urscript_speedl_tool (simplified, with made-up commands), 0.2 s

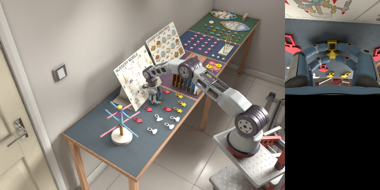R 108 1261 1419, 22 97 -11, 44 0 90, 17, tips 18 -17 131, 18 16 132, -18 14 131, -18 -15 131. Base. Camera 2047, 0 64 76, 100 0 0

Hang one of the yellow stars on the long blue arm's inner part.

speedl(in_tool([0.000, 0.000, 0.000, 0.00, 0.00, 0.00]), a=5)
rq_move(253)
set_thumb([0.000, -0.008, -0.013])
set_index([0.000, -0.008, -0.017])
set_middle([0.000, -0.005, -0.015])
set_ring([0.000, 0.010, -0.015])
set_base([0.000, 0.000, 0.00])
